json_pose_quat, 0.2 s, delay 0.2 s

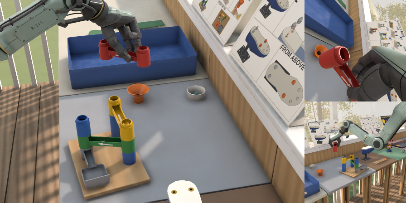R 751 -77 279, 27 -35 -90, 80 60 1, 20, tips 19 36 148, 30 75 150, 8 75 149, -13 52 67. Base. Camera 285 -1124 857, 38 74 -55, 88 -47 -3
{"arm": {"position": [0.751, -0.077, 0.279], "rotation": [0.203, 0.435, 0.872, -0.098], "gripper": 0.020, "thumb": [0.019, 0.036, 0.148], "index": [0.030, 0.075, 0.150], "middle": [0.008, 0.075, 0.149], "ring": [-0.013, 0.052, 0.067]}, "base": [0.000, 0.000, 0.000]}

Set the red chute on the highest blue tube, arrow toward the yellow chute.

{"arm": {"position": [0.703, -0.095, 0.253], "rotation": [0.218, 0.202, 0.954, -0.045], "gripper": 0.005, "thumb": [0.022, 0.063, 0.139], "index": [0.029, 0.062, 0.146], "middle": [0.007, 0.062, 0.144]}}
